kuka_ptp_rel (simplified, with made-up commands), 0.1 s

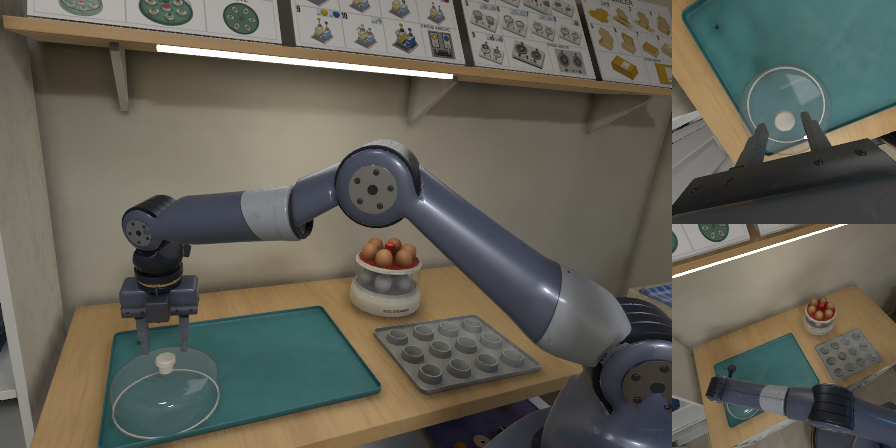R joints -38 67 35 -7 75 64, 596 386 119, 11 -5 -99, -41 -91 0, 49. Torso joints 572. Base. Camera -58 563 540, 75 -60 -29, -61 -79 7

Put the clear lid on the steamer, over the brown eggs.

PTP_REL {A1 0.05, A2 0.61, A3 0.07, A4 -0.02, A5 -0.68, A6 0.03}
